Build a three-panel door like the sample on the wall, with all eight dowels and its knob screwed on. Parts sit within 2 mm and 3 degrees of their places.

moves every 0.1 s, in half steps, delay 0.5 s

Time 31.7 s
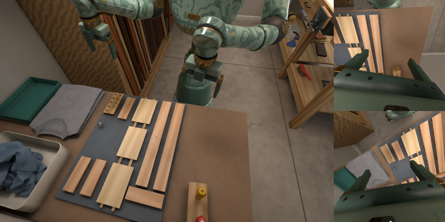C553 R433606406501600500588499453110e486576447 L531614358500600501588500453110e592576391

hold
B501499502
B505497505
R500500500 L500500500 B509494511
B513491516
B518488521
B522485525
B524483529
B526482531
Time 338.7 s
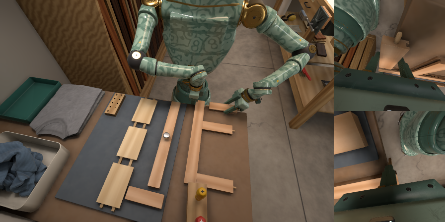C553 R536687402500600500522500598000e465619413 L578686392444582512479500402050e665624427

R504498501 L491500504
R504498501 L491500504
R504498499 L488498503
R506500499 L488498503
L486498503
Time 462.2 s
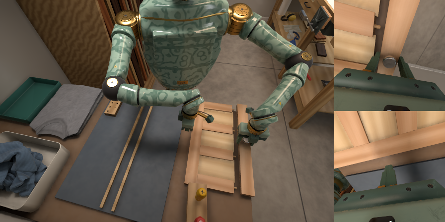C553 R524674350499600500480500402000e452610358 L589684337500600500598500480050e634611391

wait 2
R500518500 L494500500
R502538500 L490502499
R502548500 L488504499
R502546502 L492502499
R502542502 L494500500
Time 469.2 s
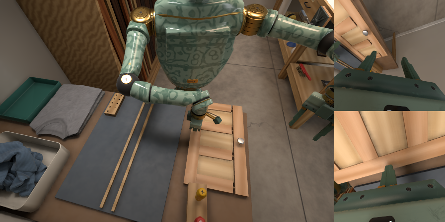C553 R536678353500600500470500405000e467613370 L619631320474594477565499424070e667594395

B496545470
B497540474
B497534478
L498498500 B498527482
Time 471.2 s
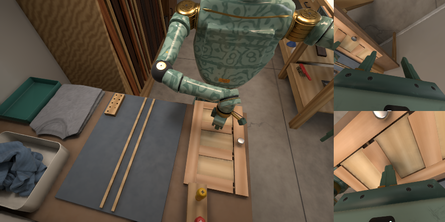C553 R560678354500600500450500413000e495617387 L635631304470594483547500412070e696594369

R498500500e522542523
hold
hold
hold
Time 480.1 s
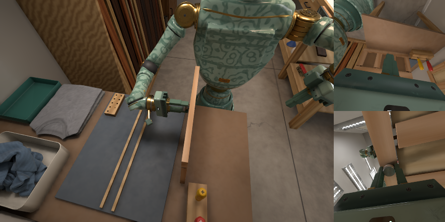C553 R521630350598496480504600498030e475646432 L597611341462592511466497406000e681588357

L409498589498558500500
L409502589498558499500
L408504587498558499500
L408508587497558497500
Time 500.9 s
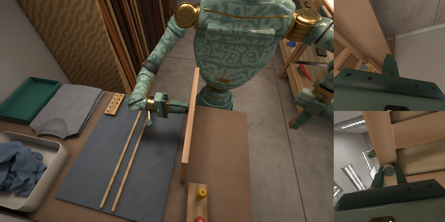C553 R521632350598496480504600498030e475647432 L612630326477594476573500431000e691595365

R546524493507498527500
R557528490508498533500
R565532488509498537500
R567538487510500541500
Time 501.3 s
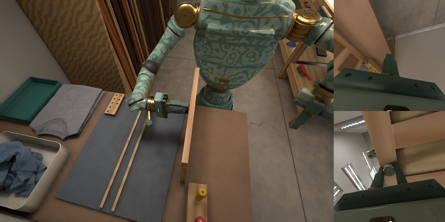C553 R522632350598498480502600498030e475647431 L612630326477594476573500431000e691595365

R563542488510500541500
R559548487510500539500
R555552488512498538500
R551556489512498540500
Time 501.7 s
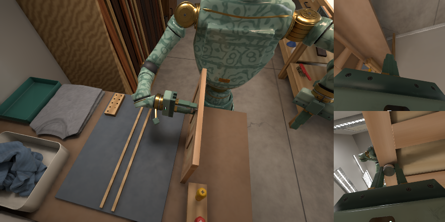C553 R532632348597515480485599501030e475645427 L612630326477594476572500431000e691595365

R547558488510500541500
R545554489507500535500 L496500499
R549542490506500533500
R552538493506500533500
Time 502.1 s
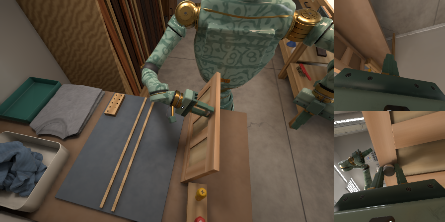C553 R547636345590540482461592506030e477641417 L613630326477594476573500431000e691595365

R552538493506500533500
R548538492504500532500
R543542491504500534500
R539544492504500534500
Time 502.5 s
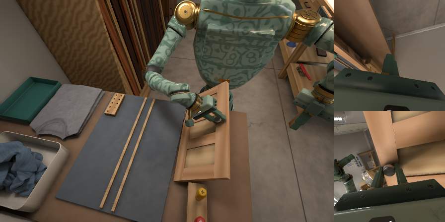C553 R558647343575564486437577512030e482637407 L612631326477594476572500431000e690595364

R538548495506500533500
R532552496506500533500
R530554497506500533500
R526556496504498534500
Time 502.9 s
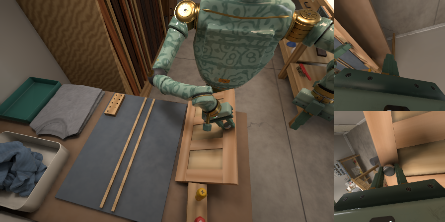C553 R568657341557582490420558515030e492633397 L612630326477594476572500431000e691595365

R522556497504498534500
R516550498505500530500
R512542499504500524500
R506530500502500518500
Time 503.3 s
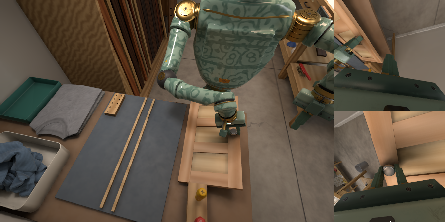C553 R576669340535594494408535518030e505630390 L612631326477594476572500431000e691595365

R504520501501498512500
hold
R505518503
hold
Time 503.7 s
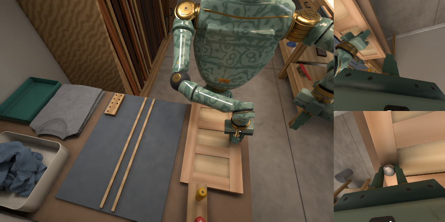C553 R580681339512599499402512518030e519628386 L612631326477594476572500431000e691595365

hold
R505516503502500500500
R505518503
R507522502502500501500
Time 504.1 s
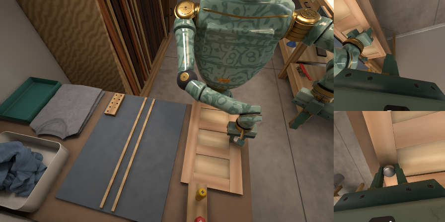C553 R580683339504600499402504518030e522627386 L612630326477594476572500431000e691595365

R507526502503500503500
R502496500501500498500
R502496501501500496500
hold
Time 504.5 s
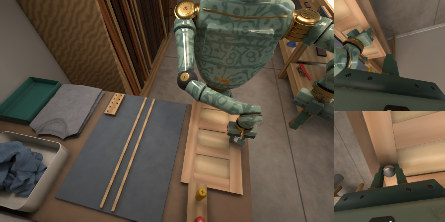C553 R580683339503600499402503518030e523627385 L612630326477594476572500431000e691595365

R501496504
hold
hold
R499496504501516498500
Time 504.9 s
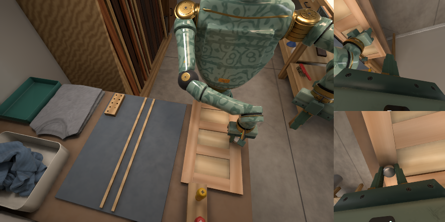C553 R580683338502600500402502518030e523627385 L612631325477594476573500431000e691595365

R499496504502532500500
R499496504502538500500
R500494502500494500500
hold
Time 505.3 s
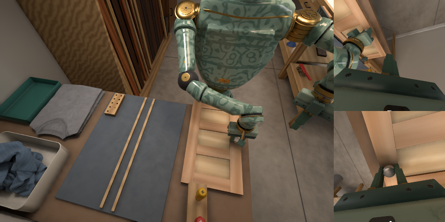C553 R580683339502600500402502518029e523627385 L612631326477594476572500431000e691595365

hold
L500498502
hold
R500498502500498498531
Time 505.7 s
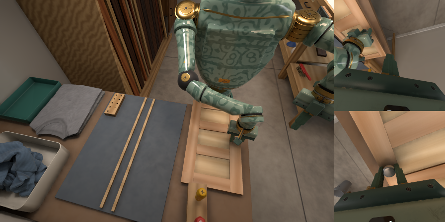C553 R580683339502600501405502531030e523626385 L612631326477594476572500431000e691595365

hold
R498502500500500500500
R498502500
R498496500
R499478502
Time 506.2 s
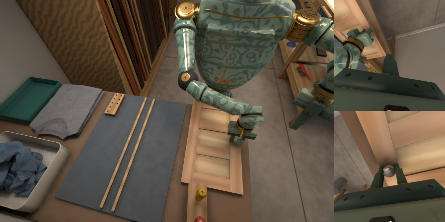C553 R580683339502600501403502526034e523626385 L612630326477594476572500431000e691595365

R499458502
R497448503
R489446507
R473446517
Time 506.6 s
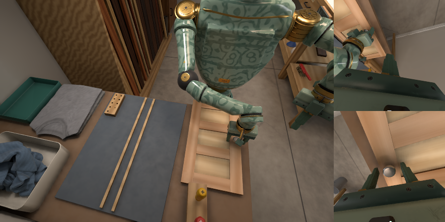C553 R580683339503600501403503525060e523627385 L612631326477594476572500431000e691595365

R455444526
R444440531
R442438533
R451448529
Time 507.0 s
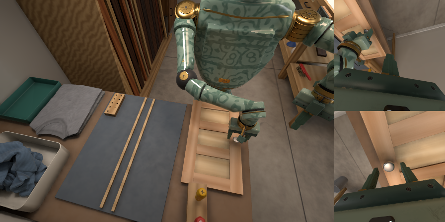C553 R579674339503600500403503525060e519622383 L612630326477594476572500431000e691595365

R464464521
R481482513
hold
R500498502
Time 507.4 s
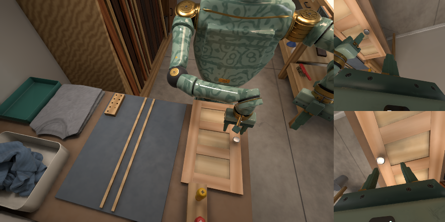C553 R570662344503600499403503525060e506616383 L612630326477594476572500431000e691595365

hold
L500498502500500500540
L500498502500500500540
L500500500500500500540
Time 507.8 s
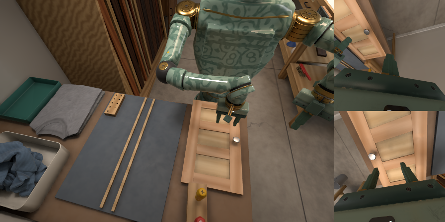C553 R564656348503600500403503525060e500613383 L612631326477594476572500431000e691595365

L500500500500500500524
hold
hold
hold
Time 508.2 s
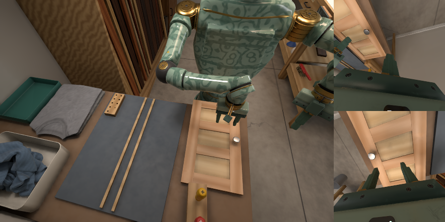C553 R564656348503600500403503525060e500612383 L612630326477594476572500431021e691595365

hold
hold
hold
L501498504
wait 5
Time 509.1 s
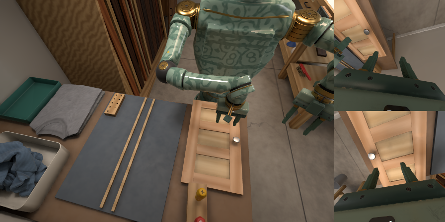C553 R564656348503600500403503525060e500612383 L612631326477594476572500431060e691595365

hold
hold
hold
hold
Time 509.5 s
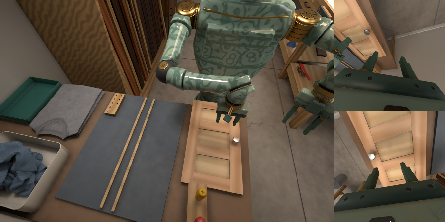C553 R564656348503600500403503525060e500612383 L612630326477594476573500431060e691595365

hold
hold
hold
hold
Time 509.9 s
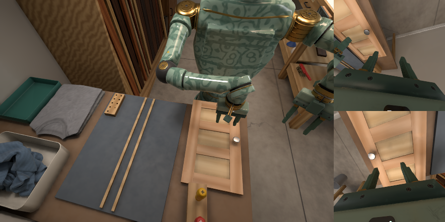C553 R564656348503600500403503525060e500612383 L612630326477594476572500431060e691595365

hold
hold
hold
hold
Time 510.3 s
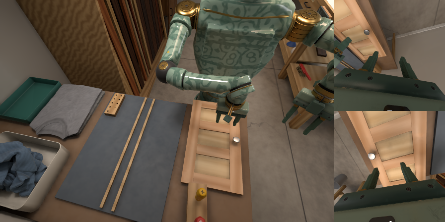C553 R564656348503600500403503525060e500612383 L612630326477594476572500431060e691595365

done
